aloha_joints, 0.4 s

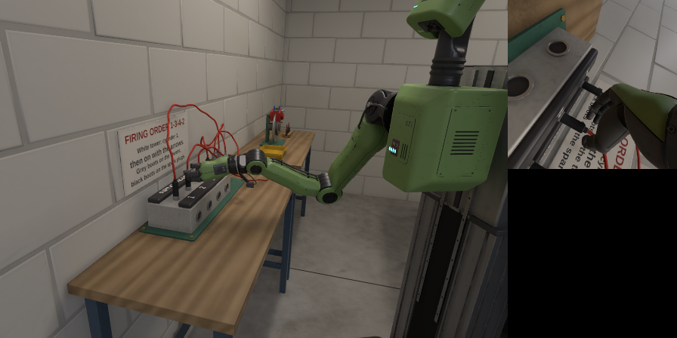R joints 13 24 106 -41 -62, 635 -355 165, 66 -73 -19, 73 68 -4, 28, tips 15 25 124, 24 68 125, 6 69 125, -10 40 66. Torso joints 646. Base. Camera 578 659 516, -14 -94 -32, -99 14 3
[0.227, 0.416, 1.853, -0.721, -1.082, 0.29, 0.015, 0.025, 0.124, 0.024, 0.068, 0.125, 0.006, 0.069, 0.125, -0.010, 0.040, 0.066, 0.646, 0.000, 0.000, 0.000]

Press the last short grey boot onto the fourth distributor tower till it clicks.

[0.135, 0.524, 2.198, -1.040, -0.825, 0.29, 0.015, 0.025, 0.124, 0.024, 0.068, 0.125, 0.006, 0.069, 0.125, -0.010, 0.040, 0.065, 0.646, 0.000, 0.000, 0.000]
